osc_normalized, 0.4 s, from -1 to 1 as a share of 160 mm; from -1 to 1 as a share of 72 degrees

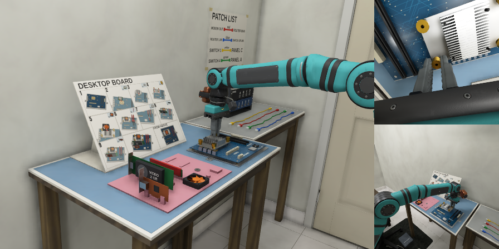R 914 -214 849, 0 0 -100, 10 99 0, 15. Base. Camera 332 849 1225, 54 -79 -28, -82 -57 6

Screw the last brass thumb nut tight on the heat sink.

[0.001, 0.006, -0.001, 0.000, -0.001, -0.648, 1.00, 0.000, 0.000, 0.000]
